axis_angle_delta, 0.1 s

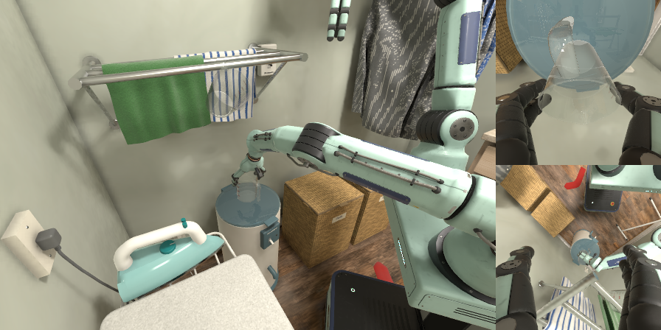R 432 -311 1389, 0 0 -100, 0 100 0, 152, tips 0 -92 177, 15 90 178, -15 90 178. L 754 -234 774, 33 -27 -91, 65 76 0, 108, tips 0 68 177, 15 -62 178, -15 -63 178. Camera 423 614 1425, 30 -79 -53, -94 -33 -4

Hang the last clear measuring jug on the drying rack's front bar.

right position: 0.0 0.0 0.0
left position: 0.0 0.0 0.1; rotation: 0.49 -0.87 -0.09 0.1; gripper: 9.2; thumb: 0.0 -2.5 0.0; index: 0.0 2.2 -0.1; middle: 0.0 2.3 -0.1
